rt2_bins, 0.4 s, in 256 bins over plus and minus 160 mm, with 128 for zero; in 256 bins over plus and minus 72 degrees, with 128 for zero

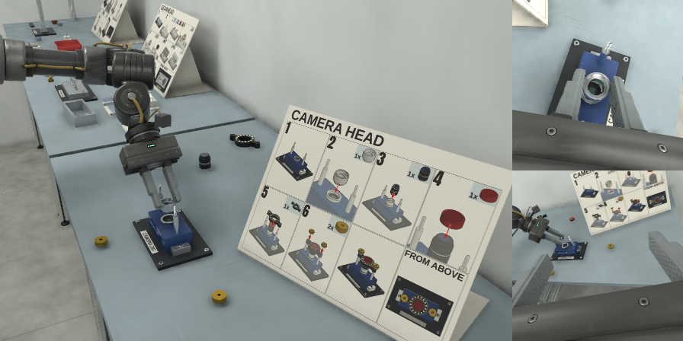R 513 -339 1173, 59 75 -30, 77 -64 -6, 110. L 589 107 914, 45 -52 -72, -75 -66 0, 29. Camera 889 -715 1414, -13 88 -45, 99 15 0

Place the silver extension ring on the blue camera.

0 128 128 128 128 128 128 0 127 128 122 128 128 128 255
